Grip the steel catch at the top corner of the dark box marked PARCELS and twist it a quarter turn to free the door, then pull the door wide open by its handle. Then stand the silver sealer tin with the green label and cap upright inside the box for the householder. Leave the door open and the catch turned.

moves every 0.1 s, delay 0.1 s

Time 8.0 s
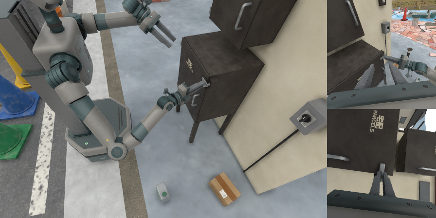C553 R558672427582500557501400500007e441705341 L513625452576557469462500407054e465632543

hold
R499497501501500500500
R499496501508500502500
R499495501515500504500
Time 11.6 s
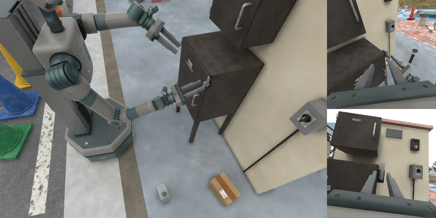C553 R555670422591469527529502404049e421732408 L522632447578558478473500404054e467632538

R468526473498499504514 L540532477500485500500e506496463
R470533466498499505500 L538530479500486499500e505496464
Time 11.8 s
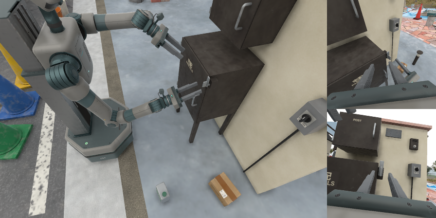C553 R549675418592471527529502404064e413735403 L530638442580558486483500402054e468631530

R473537461497499507514 L534527481500487499500
R476542457497499508500 L528523484500489499500
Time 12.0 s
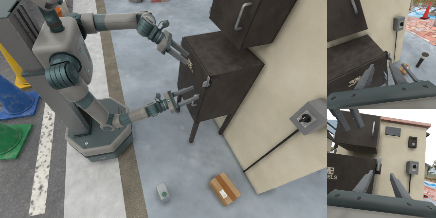C553 R545681412593475528529502404078e407736397 L536643439581558492490500401054e469631524

R478543455497499508514 L522517488500491499500e502501473
R479544454497498508500 L513511492e501498484
